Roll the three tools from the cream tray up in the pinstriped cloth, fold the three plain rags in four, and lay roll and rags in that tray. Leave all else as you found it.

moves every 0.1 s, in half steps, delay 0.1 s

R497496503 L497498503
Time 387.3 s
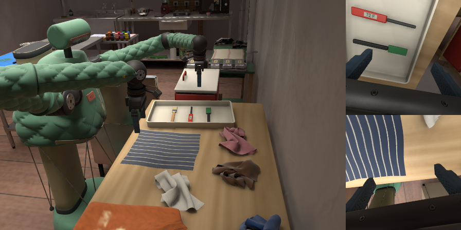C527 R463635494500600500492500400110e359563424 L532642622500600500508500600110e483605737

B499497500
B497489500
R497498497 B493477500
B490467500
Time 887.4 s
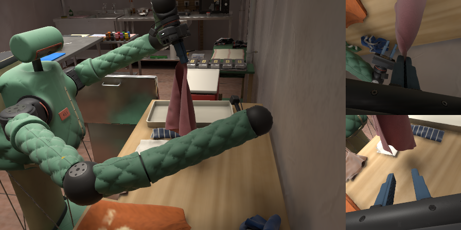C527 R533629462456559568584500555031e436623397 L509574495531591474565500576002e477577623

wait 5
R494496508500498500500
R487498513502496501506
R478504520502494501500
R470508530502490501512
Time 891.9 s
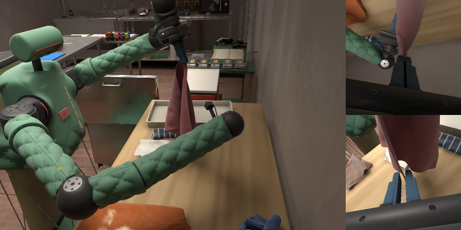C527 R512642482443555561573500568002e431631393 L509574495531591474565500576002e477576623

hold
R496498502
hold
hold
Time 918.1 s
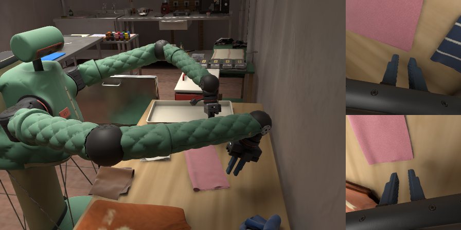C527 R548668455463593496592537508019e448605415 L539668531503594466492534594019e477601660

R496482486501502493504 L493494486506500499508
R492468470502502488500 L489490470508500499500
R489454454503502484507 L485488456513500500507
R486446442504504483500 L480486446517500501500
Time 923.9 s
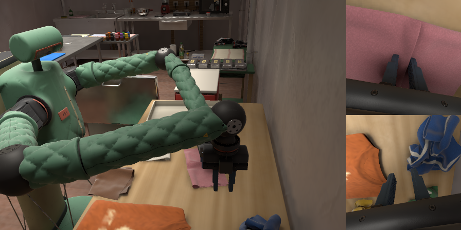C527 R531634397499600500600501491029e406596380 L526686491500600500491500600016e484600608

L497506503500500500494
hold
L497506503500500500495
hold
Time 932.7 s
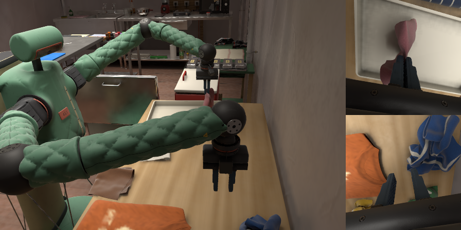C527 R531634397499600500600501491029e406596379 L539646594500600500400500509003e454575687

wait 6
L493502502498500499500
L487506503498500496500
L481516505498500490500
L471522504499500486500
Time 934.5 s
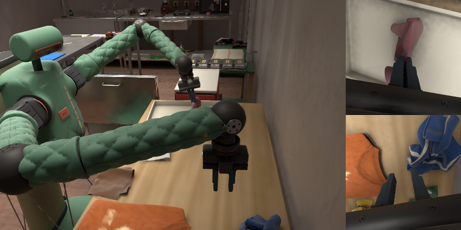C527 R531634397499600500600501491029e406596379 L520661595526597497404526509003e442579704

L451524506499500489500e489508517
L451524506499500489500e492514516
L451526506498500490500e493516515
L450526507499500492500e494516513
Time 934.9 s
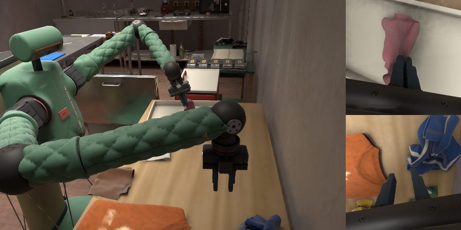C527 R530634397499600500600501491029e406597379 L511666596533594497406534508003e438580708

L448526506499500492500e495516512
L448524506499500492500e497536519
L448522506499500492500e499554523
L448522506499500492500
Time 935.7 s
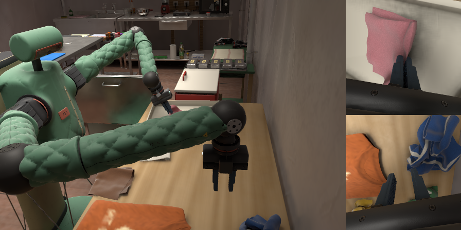C527 R531634397499600500600501491029e406597380 L489677598544590495411545508003e433591718

L450516507e496510507
L458514504e503508500
L469510503
L479504503
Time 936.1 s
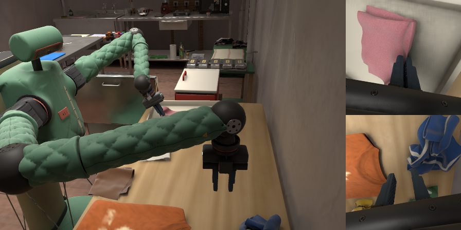C527 R531634397499600500600501491029e406597380 L477681599547588495412547508003e431594720

hold
hold
hold
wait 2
L499500502
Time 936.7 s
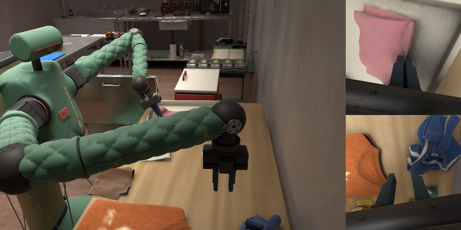C527 R531634397499600500600501491029e406597380 L476681599546589495412547508003e430594721

hold
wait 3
L499500502
L499504502500500497500
L499506502
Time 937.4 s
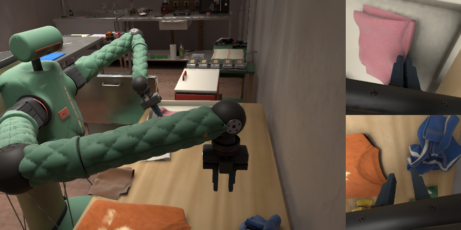C527 R531634397499600500600501491029e406597380 L476682599546588495412547508003e431595720

L499506502
hold
L499500502500498500500
L499500502
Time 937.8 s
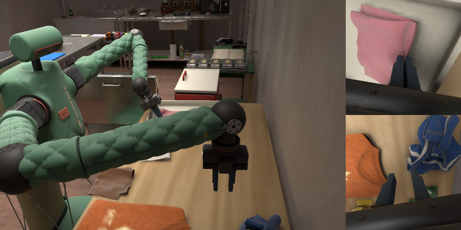C527 R531634397499600500600501491029e406597380 L476683599547588495412548508003e431595720

hold
hold
L499500502500500500515
hold
hold
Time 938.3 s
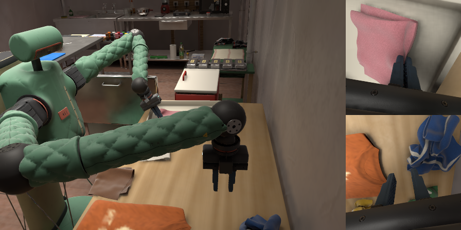C527 R531634397499600500600501491029e406597380 L476683599547588496412547508008e432595720

hold
hold
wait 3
L495492503500500503500
L490484502501500506500
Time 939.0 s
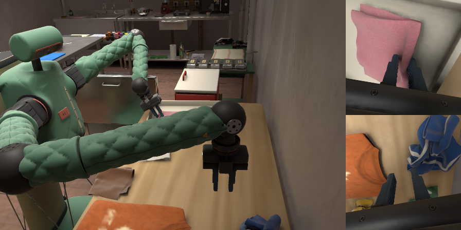C527 R531634397499600500600501491029e406597380 L476683599547588496412547508018e431595720

L487474503501500511500
L485466503502502517504
L487458503502500520500e495468493
L492450501501500521507e496464489
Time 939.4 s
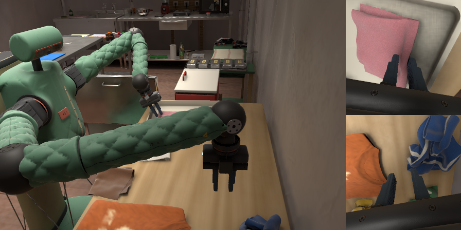C527 R531634397499600500600501491029e406597380 L473677599538592496408538509022e429590720

L495446493502500520500
L499448489502500520500
L503454487502500517500
L505458488501500514503
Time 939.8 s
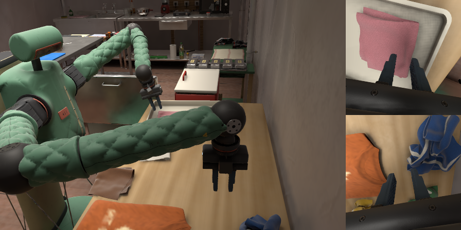C527 R531634397499600500600501491029e406596380 L473667597524597498403524509027e429584717

L503470490501500511500
L502482494
L501490498500500503500
hold
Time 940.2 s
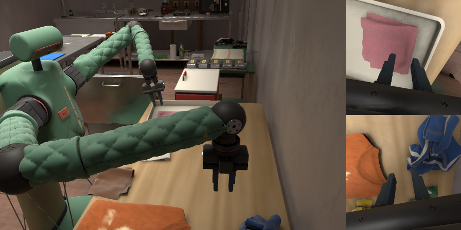C527 R531634397499600500600501491029e406596380 L474662595518598499402518509030e431581715

hold
hold
L496496492e513492485
L495494478499500502504e523484472
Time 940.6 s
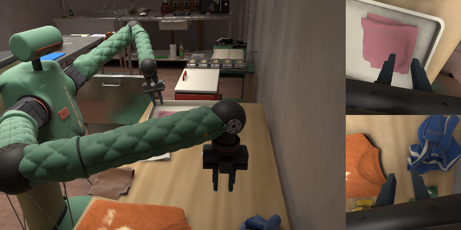C527 R531634397499600500600501491029e406597379 L474661595517598499402517509030e431580714

L492488457500500503500e540476455
L492484438500500503508e552470437
L489482423500500503500e560466422
L483480411499500504505e564464410
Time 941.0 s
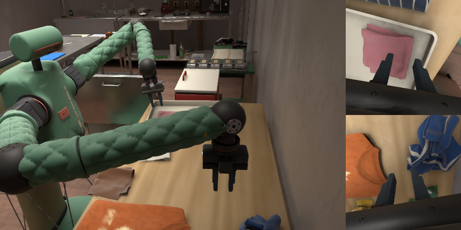C527 R531634397499600500600501491029e406597379 L473659586516599499402516509038e437576707

L482480407499500504500e562466406
L483482408499500504504e558472405
L482484409501500506500e555478406
L482486412499500504504e552484406
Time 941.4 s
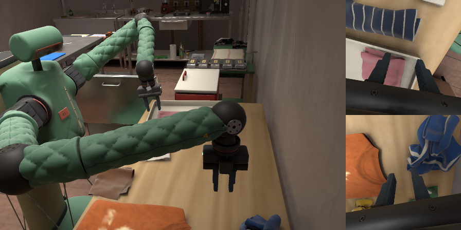C527 R531634397499600500600501491029e406597380 L470655564512599499401512509047e451565683

L481492411499500504500e549484403
L479494412499500504503e545488405
L476496413498502499500e541490404
L474498413498502496503e535488402
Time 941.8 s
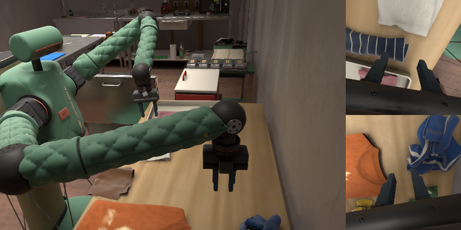C527 R531634397499600500600501491029e406596380 L466654547509600500401509509054e458562668

L466500412498502496500e530486398
L462502411498502493504
L458504413498502493500
L452504413498502493503
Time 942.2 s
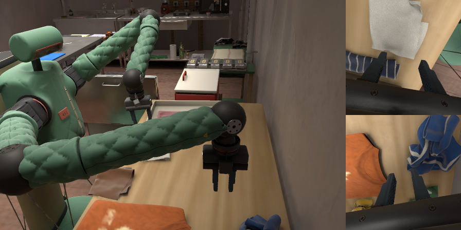C527 R531634397499600500600501491029e406596380 L459655525513599499401513510061e464556640

L450504417e512490392
L447506420498502496504
L446508424498502493500
L446510427498502493503
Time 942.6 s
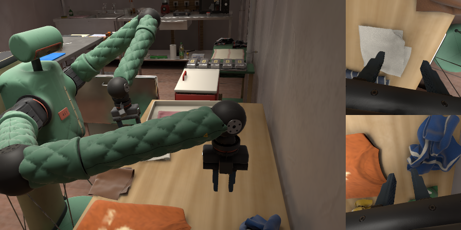C527 R531634397499600500600501491029e406596380 L448657506517599498402517511068e465552618

L447510430498502493500e495498397
L449514434498502490503e488494399
L447522435496502486500e482494394
L446530440496502483503e474494390
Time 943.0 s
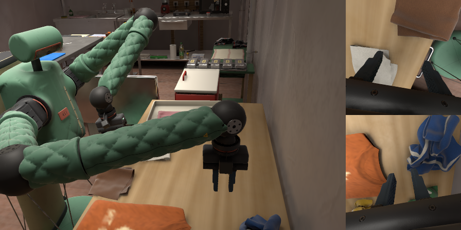C527 R531634397499600500600501491029e406596380 L437660491524597497404524512074e461549595

L445538444495504481500
L444546448495504481500
L446548455497502482500
L453544463497502485503
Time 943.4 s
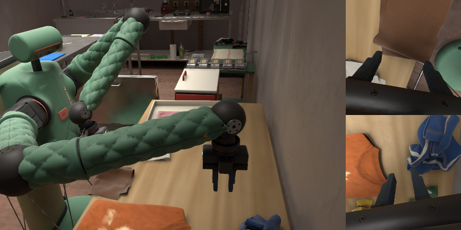C527 R530634397499600500600501491029e406596380 L425670478537593494408537514077e452548571

L465530476498502490500
L479516488497502495500
L490506497
hold
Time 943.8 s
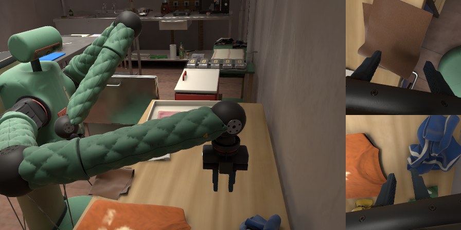C527 R531634397499600500600501491029e406596380 L419676473543590492411544514080e448549562

L496496502500500500500
hold
L497498500
L499500502501500496500
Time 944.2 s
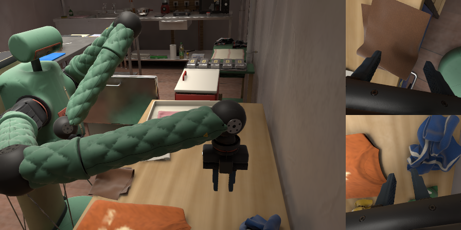C527 R531634397499600500600501491029e406596380 L419676473543590492411544514080e448549562

L499502502499500492500
Le515524492
Le542550506
Le552562512
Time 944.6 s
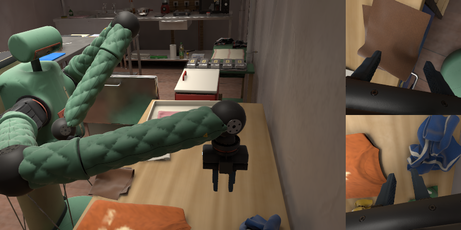C527 R530634397500600500600500491029e406596380 L419677473546588492413547514080e450552561

Le549564510
Le548566508
L496498502e546568507
Le542568509
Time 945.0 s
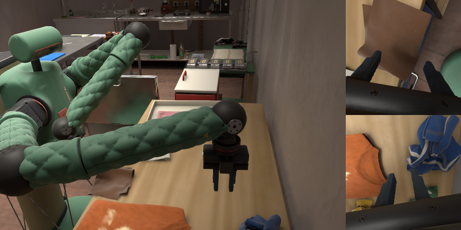C527 R531634397499600500600501491029e406596380 L419677473546588492413547514080e458561563

Le542572509
Le539572509
Le536570509
L499500502500500497495e530568504
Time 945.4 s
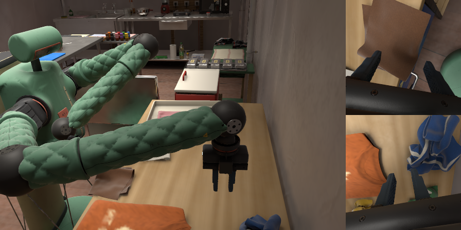C527 R531634397499600500600501491029e406596380 L419677473546588492413547514080e468578566

L497506500499500489500e508538484
L494516501497500479489
L496522502496500471500
L497524500496498468486
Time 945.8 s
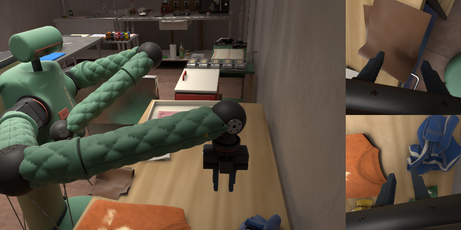C527 R531634397499600500600501491029e406596380 L419679473555583490418556513069e465580559

L500522500496498471500
L503518503498500475495e482518456
L502512504498500480500e501536474
L500508503497500487500e509540486
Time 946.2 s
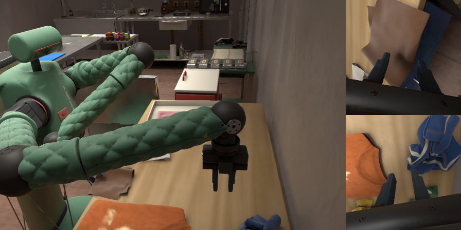C527 R530634397499600500600501491029e406596380 L419685473571570489431572511050e461582549

hold
hold
hold
hold
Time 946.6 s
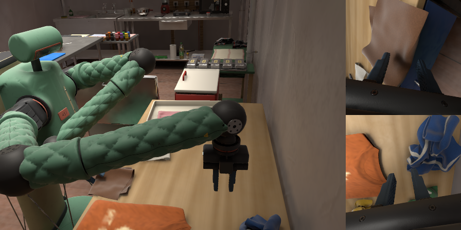C527 R531634397499600500600501491029e406596380 L419685473574567488434575511050e461585548

L499498502500500500492
hold
hold
L497496503
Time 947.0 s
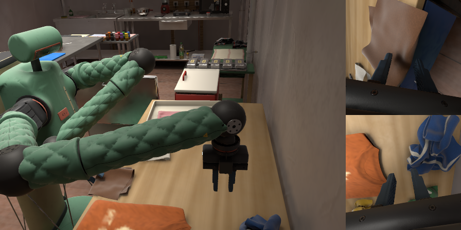C527 R531634397499600500600501491029e406596380 L419685473574567489434575511042e461585548

L497496503500500500492
hold
L499498502500500500491
hold
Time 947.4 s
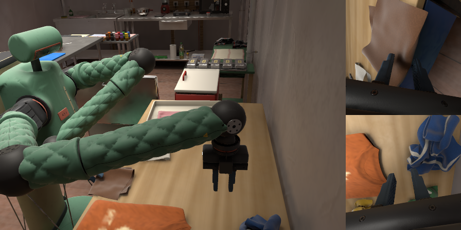C527 R531634397499600500600501491029e406596380 L419685473574567489434574511025e461585548

L499498502500500500492
hold
hold
hold
L496496502500500500492
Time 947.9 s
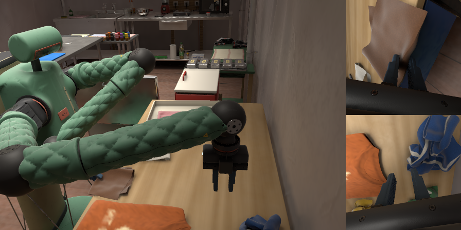C527 R531634397499600500600501491029e406596380 L419685473573567489434574511017e461585548

hold
hold
L499498502498500499495
hold
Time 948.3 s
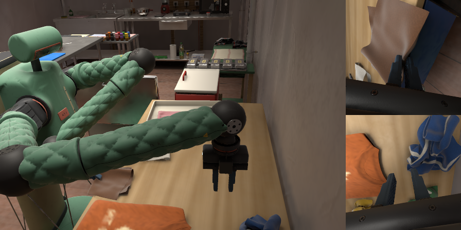C527 R531634397499600500600501491029e406596380 L419685473574567489434574511003e461585548

hold
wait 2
L500494503500500503500
L502486501501500506500
L506474502502500510500
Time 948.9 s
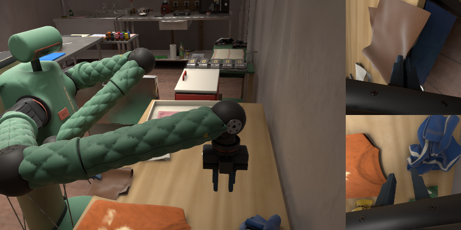C527 R531634397499600500600501491029e406596380 L419685473573567488434574511003e462584550

L509464502503498515500
L516452503502498520500
L520440501504498524500
L527430502504498527500
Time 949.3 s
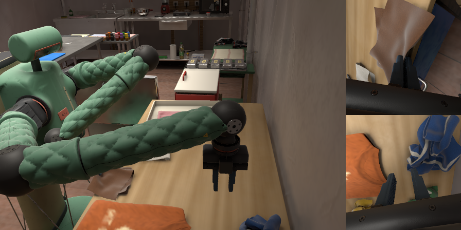C527 R531634397499600500600501491029e406596380 L422676473564576490425565511003e468582562

L530428502504498527500
L537428502504498527500
L541426503504496529500
L543428507503496528500
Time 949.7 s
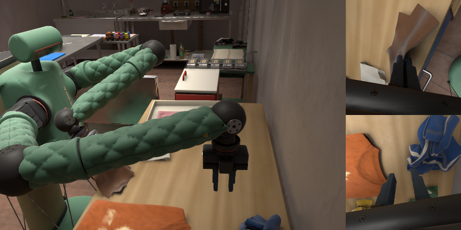C527 R531634397499600500600501491029e406596380 L430661473547588494413548512003e474582578

L545432512503498528500
L547438513503498528500
L549446513504498527500
L551456517505498519500
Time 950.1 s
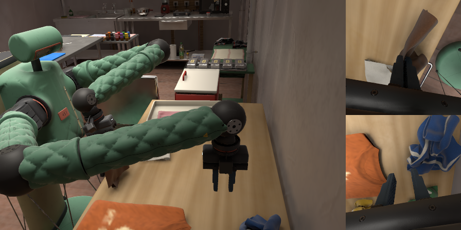C527 R531634397499600500600501491029e406596380 L439649474530595497405531511003e477584589

L552462522503498513500
L554462532499498510500
L558464540499500510500
L558468549501500508500
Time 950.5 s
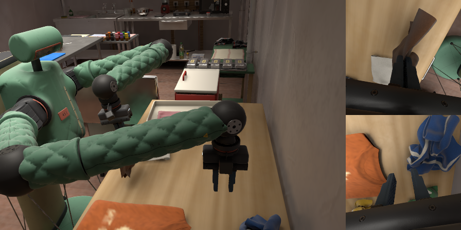C527 R531634397499600500600501491029e406596380 L452640480518598499402518510003e480587603

L559468554501498508500
L561470558502498510500
L561472561501500511500
L561476564501500511500
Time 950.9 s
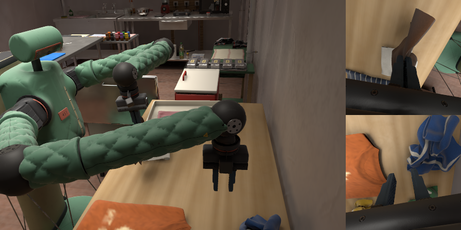C527 R531634397499600500600501491029e406596380 L464634490512599499401512510003e481588614

L561478567501498508500
L558484564501498508500
L560486563501500508500
L561490561501500508500
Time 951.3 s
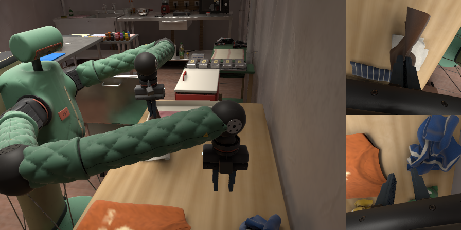C527 R531634397499600500600501491029e406596379 L479630505503600500400503509003e482593632

L558494559501500506500
L561498558
L561498558e495512540
L559498560
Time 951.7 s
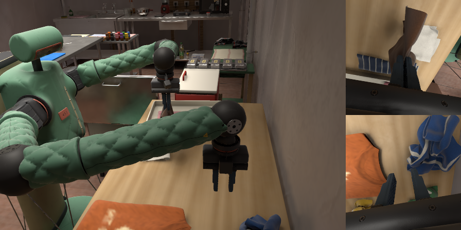C527 R531634397499600500600501491029e406596379 L493630517500600500400500509003e480596643

L558494559
L559496557
L561498558
L561498561
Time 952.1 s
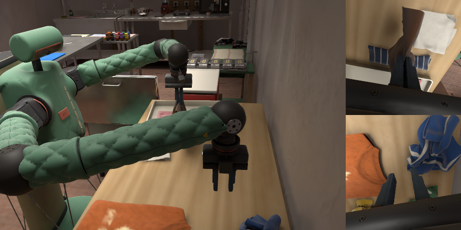C527 R531634397499600500600501491029e406596379 L506629530500600500400500509003e479598652

L560498563
L560496563
L558496561
L558496561
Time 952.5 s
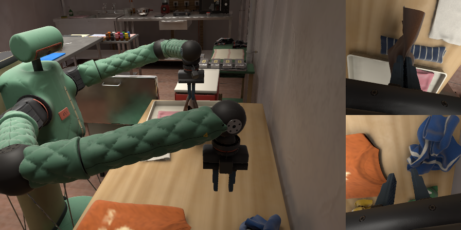C527 R531634397499600500600501491029e406596379 L520629543500600500400500509003e477600660

L557498560
L558496564
L557496563
L556498565e497504510
